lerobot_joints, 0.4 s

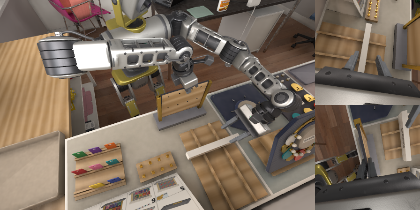R joints 126 13 -106 103 123 -61 2, 362 62 1029, 5 27 -96, 98 -19 0, 6. L joints 83 22 -69 45 107 -93 -79, 576 114 948, -14 -56 -82, -97 23 1, 50. Torso joints 359. Base. Camera 633 -225 1491, -49 26 -83, 51 86 -3
{"right_j1.pos": 126.3, "right_j2.pos": 13.3, "right_j3.pos": -105.9, "right_j4.pos": 103.2, "right_j5.pos": 123.1, "right_j6.pos": -61.4, "right_j7.pos": 2.1, "right_grip.pos": 5, "left_j1.pos": 82.7, "left_j2.pos": 21.8, "left_j3.pos": -68.8, "left_j4.pos": 45.4, "left_j5.pos": 107.1, "left_j6.pos": -92.9, "left_j7.pos": -78.6, "left_grip.pos": 46, "t1.pos": 359.0, "forward.pos": 0.0, "left.pos": 0.0, "turn_left.pos": 0.0}

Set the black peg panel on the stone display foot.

{"right_j1.pos": 124.6, "right_j2.pos": 12.7, "right_j3.pos": -108.0, "right_j4.pos": 104.9, "right_j5.pos": 120.5, "right_j6.pos": -58.2, "right_j7.pos": 3.5, "right_grip.pos": 0, "left_j1.pos": 80.1, "left_j2.pos": 20.2, "left_j3.pos": -72.0, "left_j4.pos": 48.8, "left_j5.pos": 102.5, "left_j6.pos": -86.5, "left_j7.pos": -74.9, "left_grip.pos": 46, "t1.pos": 358.8, "forward.pos": -0.1, "left.pos": 0.0, "turn_left.pos": 0.0}
